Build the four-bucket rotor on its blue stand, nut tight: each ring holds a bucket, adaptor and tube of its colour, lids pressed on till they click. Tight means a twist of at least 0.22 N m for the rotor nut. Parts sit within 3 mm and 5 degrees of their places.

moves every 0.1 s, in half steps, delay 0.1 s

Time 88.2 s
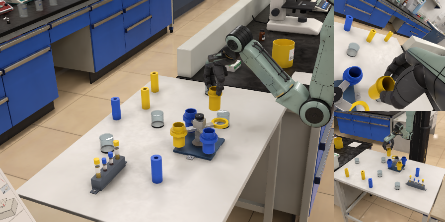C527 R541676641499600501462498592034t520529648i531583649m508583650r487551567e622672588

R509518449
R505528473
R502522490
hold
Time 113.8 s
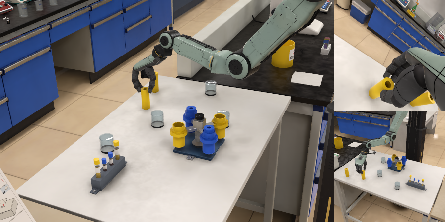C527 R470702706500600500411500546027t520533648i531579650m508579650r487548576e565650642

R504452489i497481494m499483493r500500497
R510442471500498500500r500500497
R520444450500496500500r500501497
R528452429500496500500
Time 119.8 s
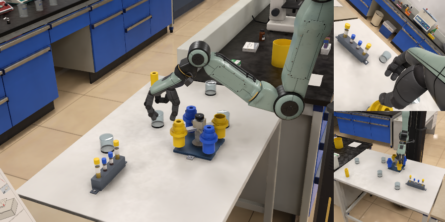C527 R488685608500600500403500525044t519524649i531588650m508588650r487549579e591669602

R412502461498492501500
R411500459499492503500
R414500460499492503500
R417502462499492503500
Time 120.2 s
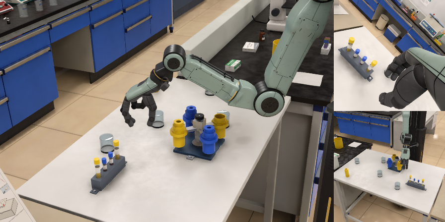C527 R468685598501600500402501519044t519524649i531588650m508588650r487548579e574664600

R428510466499492503500
R441516471499494503500
R463524483499496503500
R483528493
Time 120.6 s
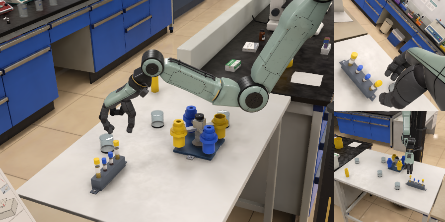C527 R455687592501600500401501514044t519524649i531588650m508588650r487548579e565660598

R495520498
R500506500
hold
hold
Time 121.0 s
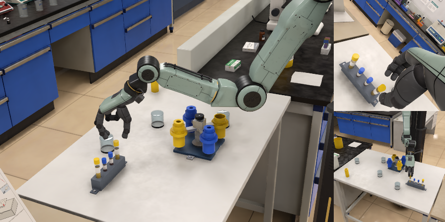C527 R452691591500600500401500513044t519524649i531588650m508588650r487548579e564659598

R500508500t500503500i500498500m500498500
R500518500t500506500i500495500m500495500
R502520499i500495500
R502516499t500506500i500495500m500495500
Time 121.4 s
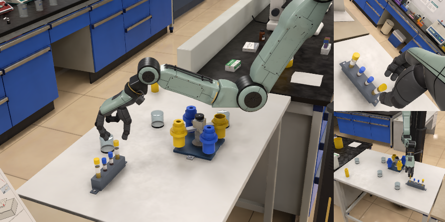C527 R452693591500600500401500513040t519527649i531586650m508586650r487548579e565660598

R500514500t500505500i500495500m500495500
R500514500t500505500i500495500m500495500
R501512502t500505500i500495500m500495500
R500508500t500505500i500495500m500495500
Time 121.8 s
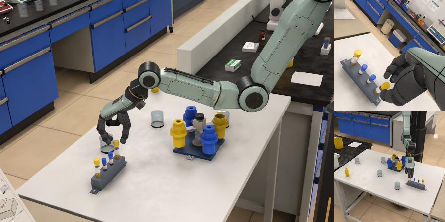C527 R452696591500600500401500513026t519534649i531579650m508579650r487548579e566660598

R500506500t500506500i500495500m500495500
R500504500t500506500i500494500m500495500
R500504500t500506500i500494500m500495500
Rt500503500i500494500m500495500
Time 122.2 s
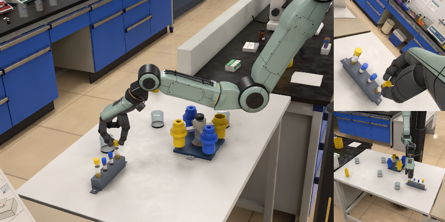C527 R452698591500600500401500513014t519540649i531573650m508573650r487548579e566660598

Rt500504498i500498499m500499499
Rt501509497i499497499m500498499r500500499
Rt501514496i499496498m499496498r500500496
Rt501515496i499494498m499494498
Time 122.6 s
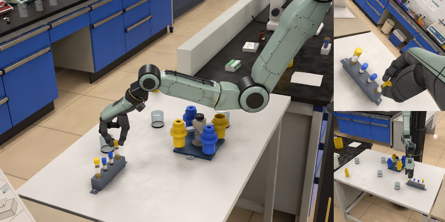C527 R452698591500600500401500513011t519541649i531570650m508572650r487549579e566660598

R503496501m499493497r500500496
R503476501i498493498m500493497r500500497
R500452500r500500497
R500434500r500501497
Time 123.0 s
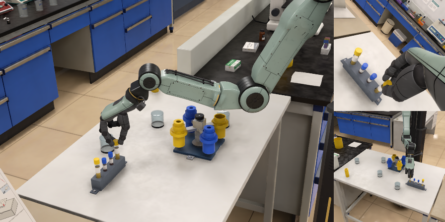C527 R452696591500600500401500513009t519543649i531570650m508572650r487549574e566660598

R506428504
R523430511t502513496r500501497
R543440519
R564452531i499492497r500501497
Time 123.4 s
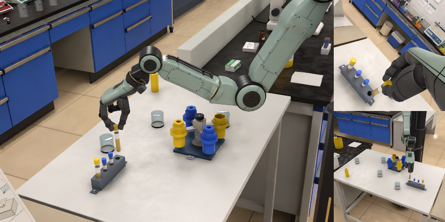C527 R456680592499600500401499513009t519543649i531571650m508572650r487550570e565660599

R581462538
R589472541
R589478541r500501499
R590480543
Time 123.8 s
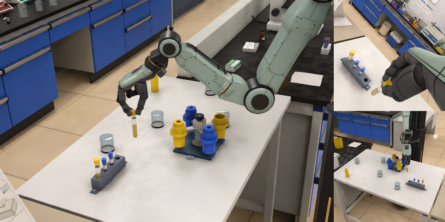C527 R471672599499600500401499513008t519543649i531570650m508571650r487551568e573664601

R590480543
R591480540
R586480540
R576482537
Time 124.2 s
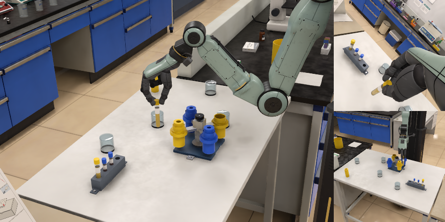C527 R491667608499600500401499513008t519543649i531570650m508571650r487551567e586668604

R563488529
R545500520
R527512514
R514510506
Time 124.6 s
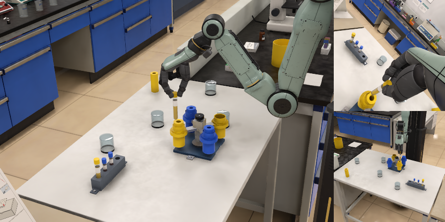C527 R505665615499600500401499513008t519543649i531570650m508571650r487551567e596670605

hold
hold
hold
R497502504
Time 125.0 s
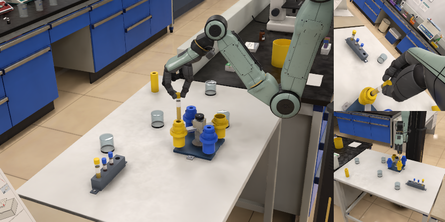C527 R506666616500600500401500513008t519543649i531570650m508571650r487551567e596670605

R495504504
R495504504
R499506503
R500510500
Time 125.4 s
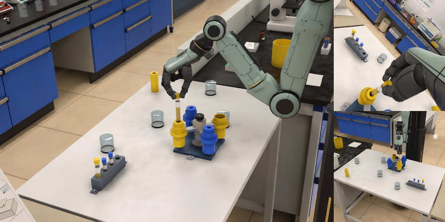C527 R506667616500600500401500513008t519543649i531570650m508571650r487551567e596670605

R500516500
R502528499
R502538499
R502540499
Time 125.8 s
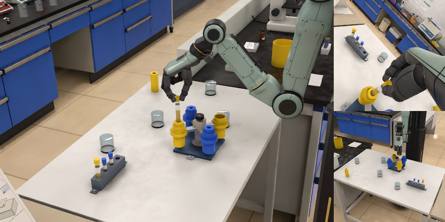C527 R506672616500600500401500513008t519543649i531570650m508571650r487551567e601671604

R502540499
R502540499
R502542499
R502540499
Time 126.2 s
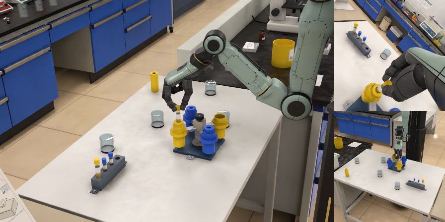C527 R506680616500600500401500513008t519543649i531570650m508571650r487551567e606671603

R502538499
R502528499
R503518501
R500508500
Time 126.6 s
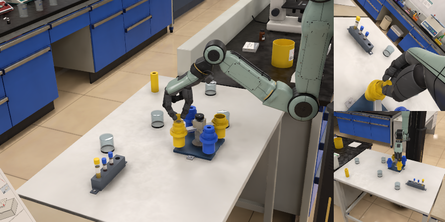C527 R506688616500600500401500513008t519543649i531570650m508571650r487551567e611672602

R500502500
hold
hold
R500500500t502509497i499494498m500495498
R500498500t501503499i499498499m500498499
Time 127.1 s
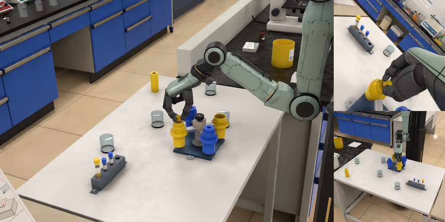C527 R506689616500600500401500513008t519543649i531570650m508571650r487551567e612672602

Rt500499500i500501500m500501500
R500496500
R500492500i500501500m500501500
R500488500t500499500i500501500m500501500
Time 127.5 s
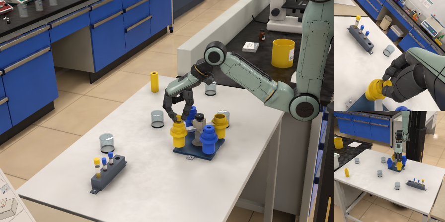C527 R506688616500600500401500513012t519541649i531571650m508573650r487551567e611672602

R496470502t500497500i500503500m500503500
R491454500t500492500i500507500m500508500r500499503
R474458502t500490500i499510500m500510500r500497507
R453472503t500489500i499510500m500511500r500497508
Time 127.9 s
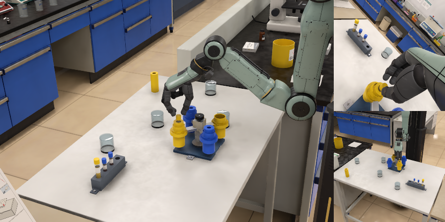C527 R506682616500600500401500513018t519538649i531575650m508576650r487551568e607671603

R431494505t500490500i500510500m500510500r500498507
R416512505t501490500i500510500m500510500r500500505
R407524505t501489500i500511500m500511500r500500504
R403530507t500489500i500511500m500511500
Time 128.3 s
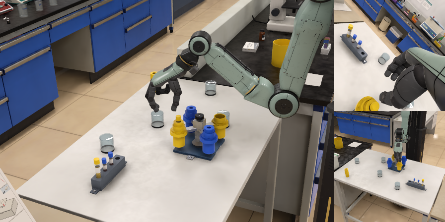C527 R492680617500600500401500513045t519525649i531588650m508590650r487548577e593670605

R403534507t500488500i500511500m500511500
R403534507
R403534507m500503500
R402534505
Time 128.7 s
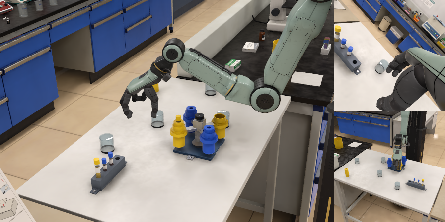C527 R470687618501600500401501513072t519511649i531601650m508603650r487548580e577665607

R402534505m500499500
R405534506
R419538506
R436540505
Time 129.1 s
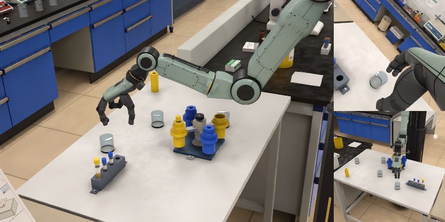C527 R446696620501600500401502513074t519510649i531602650m508603650r487548580e558655609

R461538501
R480534501
R494520501
hold
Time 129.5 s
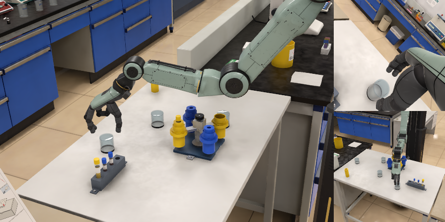C527 R438703620501600500401501513074t519510649i531602650m508603650r487548580e553652610

hold
R503528501i500499500m500498500
R503552501t500504500i500495500m500495500
R503550501t500507500i500492500m500492500
